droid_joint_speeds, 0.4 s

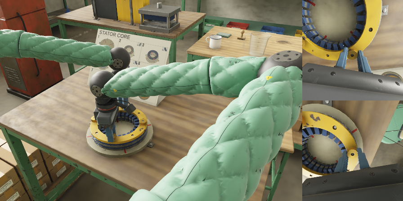R joints 100 21 -106 117 -87 75 164, 595 83 76, 0 0 -100, -94 -35 0, 26. L joints 99 39 -106 103 95 -78 -145, 775 143 76, -1 0 -100, 45 89 0, 27. Torso joints 631. Base. Camera 50 -356 677, 74 38 -56, 43 -90 -3

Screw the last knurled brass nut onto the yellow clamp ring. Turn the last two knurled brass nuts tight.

[-0.03, 0.02, 0.05, 0.02, -0.03, 0.03, -1.84, 0.65, 0.04, -0.02, -0.05, 0.00, 0.02, 0.00, 1.87, 0.65, -0.001, 0.000, 0.000, 0.000]
